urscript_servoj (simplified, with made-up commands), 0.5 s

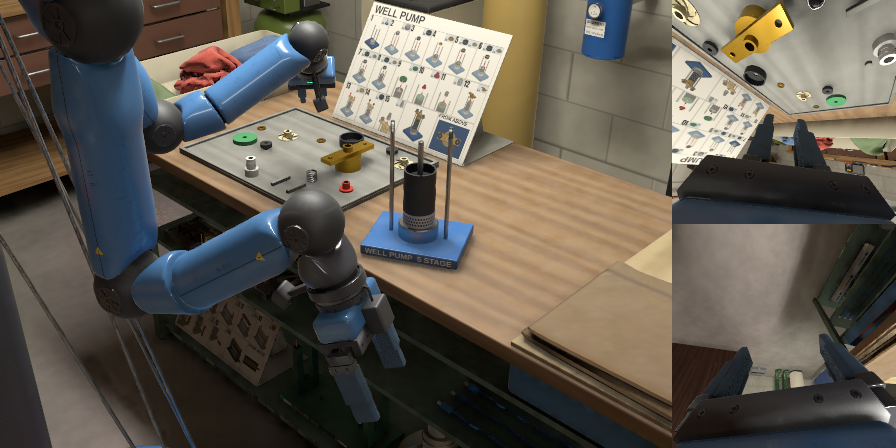R joints 54 -7 133 2 -105 -5, 293 -495 134, 24 -27 -93, 75 66 0, 94. L joints -2 21 96 -39 -94 56, 614 334 176, 31 62 -72, -90 43 -2, 30. Torso joints 686. Base. Camera -105 -1170 794, 40 78 -49, 89 -46 -2
right: servoj([0.9422, -0.1256, 2.3210, 0.0372, -1.8248, -0.0815])
right: rq_move(0)
left: servoj([-0.0411, 0.3668, 1.6778, -0.6831, -1.6438, 0.9767])
left: rq_move(174)
set_torso([0.686])
set_base([0.000, 0.000, 0.0000])

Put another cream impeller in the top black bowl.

left: servoj([0.1748, 0.4522, 1.4043, -0.6400, -1.4732, 1.0205])
set_base([0.000, 0.000, -0.0001])
